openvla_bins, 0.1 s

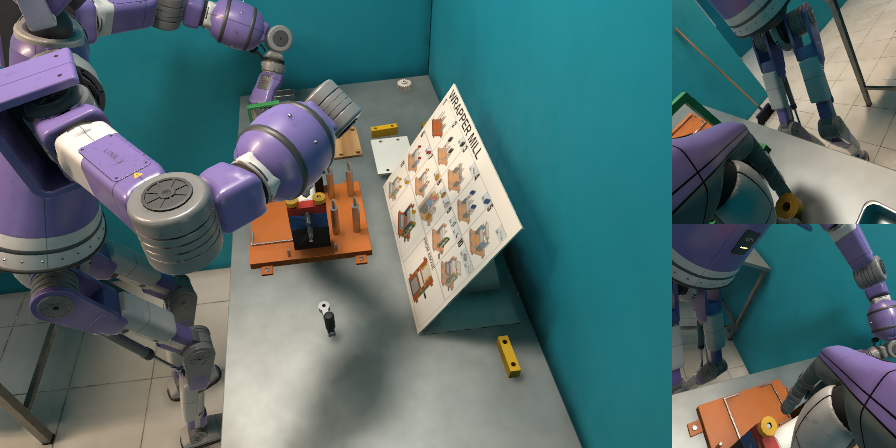R -74 -75 987, 7 70 71, -65 -51 56, 26, tips 15 19 124, 15 75 125, 7 43 74, -10 40 66. L -195 -280 1498, 7 70 71, 42 -67 62, 9, tips 15 -29 124, 16 -62 125, 6 -44 67, -10 -40 59. Base. Camera 878, -7 -70 -71

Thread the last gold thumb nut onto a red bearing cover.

128 128 128 128 128 128 68 128 128 128 128 128 128 128 128 128 128 128 128 127 118 117 128 127 127 0 128 128 128 128 128 128 128 128 128 128 128 128 128 128 128
